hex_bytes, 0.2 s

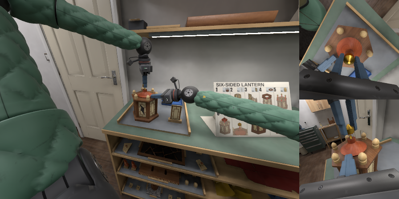R 21 243 553, -87 23 44, 45 0 89, 0. L -30 183 598, 0 100 0, -19 0 98, 29. Base. Camera 419, 0 43 90, 100 0 0

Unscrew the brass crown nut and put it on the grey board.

8017FF807800800800FFF7BD8887147FC7FF966FFF800800800
